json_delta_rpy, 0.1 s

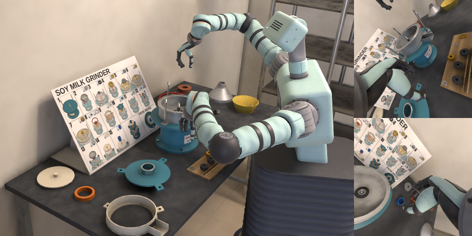R 524 -268 333, -20 5 -98, 87 -44 -20, 30, tips 13 18 104, 18 60 105, 3 61 105. L 468 80 188, -2 0 -100, -50 86 1, 55, tips 12 -6 104, 18 -73 106, 3 -73 105. Base. Camera 362 1472 978, 10 -88 -46, -99 -13 5

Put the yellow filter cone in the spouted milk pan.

{"right": {"position": {"x": 0.8, "y": 1.0, "z": -4.4}, "rotation": {"roll": 2.0, "pitch": -0.3, "yaw": -3.7}}}
